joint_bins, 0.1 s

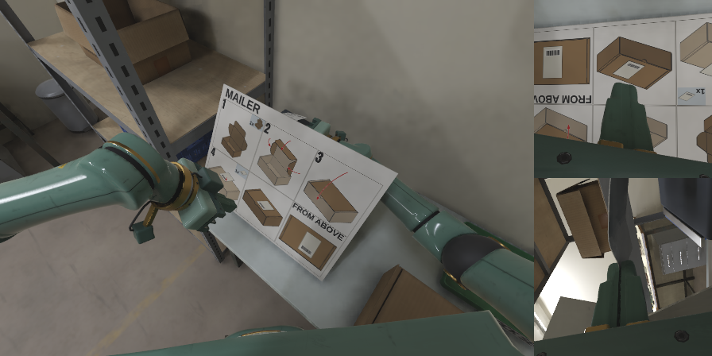R joints 33 26 -37 77 -61 25 -7, 619 -105 136, 68 73 -5, -5 -3 -100, 0. L joints 62 40 -70 135 84 -91 48, 363 45 181, 22 -46 -86, 91 40 2, 0. Torso joints 354. Base. Camera 133 -7 581, 58 -6 -81, -10 -100 0

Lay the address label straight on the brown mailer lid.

125 135 128 137 129 128 131 0 128 128 128 128 128 128 129 1 128 128 128 128
